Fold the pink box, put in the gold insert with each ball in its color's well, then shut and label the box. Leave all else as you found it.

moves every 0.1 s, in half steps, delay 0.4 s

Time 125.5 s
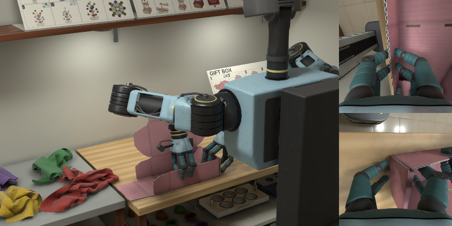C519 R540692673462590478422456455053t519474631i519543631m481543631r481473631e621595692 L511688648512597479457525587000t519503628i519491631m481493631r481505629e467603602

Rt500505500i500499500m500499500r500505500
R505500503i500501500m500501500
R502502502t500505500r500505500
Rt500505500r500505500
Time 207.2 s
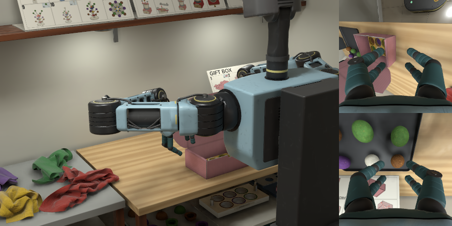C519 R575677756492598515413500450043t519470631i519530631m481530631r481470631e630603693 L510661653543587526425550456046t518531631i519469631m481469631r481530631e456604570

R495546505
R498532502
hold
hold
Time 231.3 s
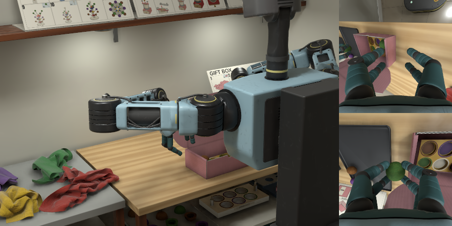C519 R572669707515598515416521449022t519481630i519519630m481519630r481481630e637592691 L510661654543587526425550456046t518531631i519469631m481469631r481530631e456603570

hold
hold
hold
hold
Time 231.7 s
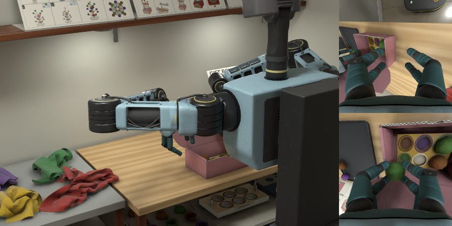C519 R553670700520597517417526450022t519481630i519519630m481519630r481481630e615592691 L510662653543587526425550456046t518531631i519469631m481469631r481530631e456603570

hold
hold
hold
R502500502
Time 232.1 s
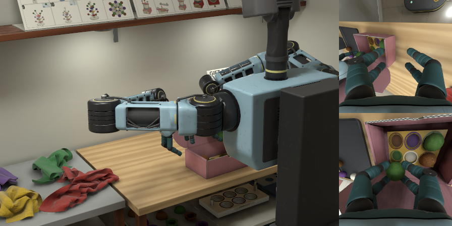C519 R547670698520596519417527451022t519481630i519519630m481519630r481481630e609593690 L510662653543587526425550456046t518531631i519469631m481469631r481530631e456603570

hold
hold
hold
hold
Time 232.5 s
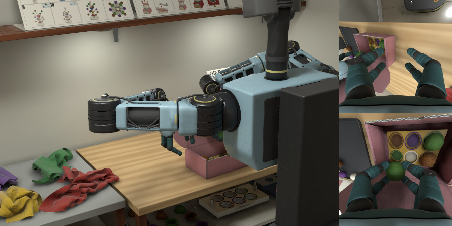C519 R547670698520596519417527450022t519481630i519519630m481519630r481481630e609593690 L510662653543587526425550456046t518531631i519469631m481469631r481530631e456603570

R510528502
R517558507
R524586514502500498500
R525594516
R522584515
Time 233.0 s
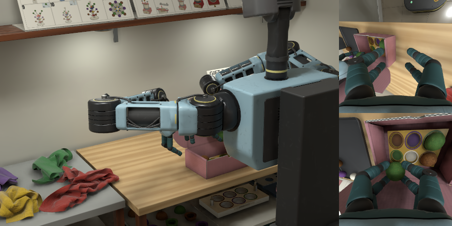C519 R548670699520596519417527450022t519481630i519519630m481519630r481481630e609593690 L510662653543587526425550456046t518531631i519469631m481469631r481530631e456603570

R516566510t500505498i500493498m500493498r500507498
R511538504t500502499i500498499m500498499r500502499
R506518501t500499500i500501500m500501500r500499500
Rt500497500i500503500m500503500r500497500
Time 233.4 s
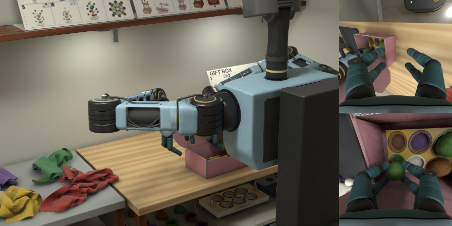C519 R551684701521596519418528451022t519481630i519519630m481519630r481481630e609598691 L510662653543587526425550456046t518531631i519469631m481469631r481530631e456603570

Rt500495500i500504500m500504500r500496500
hold
hold
Ri500503500
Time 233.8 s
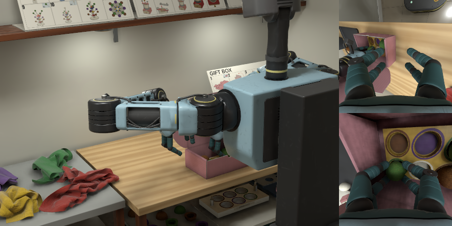C519 R552690702521596519418528451025t519480630i519521631m481521630r481480630e609603691 L510662653543587526425550456046t518531631i519469631m481469631r481530631e456603570

hold
Ri500503500
hold
Ri500503501
Ri500503501
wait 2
R495470493
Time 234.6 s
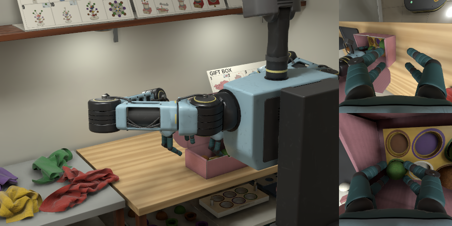C519 R552690702521596519418528451033t519475630i519524630m481524630r481476630e609603691 L510662653543587526425550456046t518531631i519469631m481469631r481530631e456603570

R488438488i500503501
R483410482i500501500r500499500
R481400481t500499500m500501500
R483400480r500498500e495448493
R489406483498500500500t500495501i500504501m500505501r500495501
R535434503499500504500
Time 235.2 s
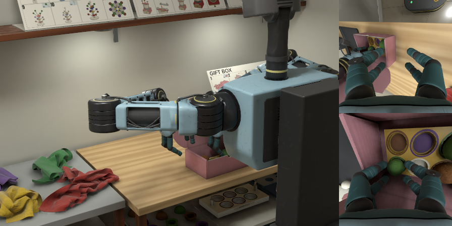C519 R551685701521596519418528451035t519475630i519526631m481524630r481476630e609601691 L510662654543587526425550456046t518531631i519469631m481469631r481530631e456603570

R587466525497500509500i500503500m500504500r500496500
R632490545498500512500
R650502554498498514500
R654504558498498514500
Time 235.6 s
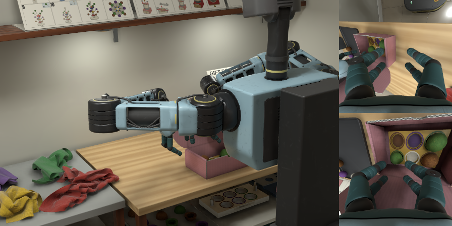C519 R548669698520596519418528450039t519472631i519528631m481527631r481473631e610593690 L510662653543587526425550456046t518531631i519469631m481469631r481530631e456603570

R649508560498498514500
R638510570498500512500
R628514582498500512500e617524456
R614518596498500512500
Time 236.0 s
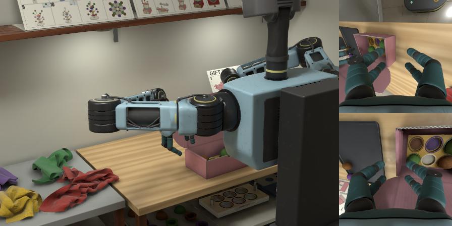C519 R567667705513597519416521450043t519470631i519530631m481530631r481470631e630590692 L510661653543587526425550456046t518531631i519469631m481469631r481530631e456603570

R601522606498498510500
R590522614500498510500
R585524619500498510500
R583524621500500510500
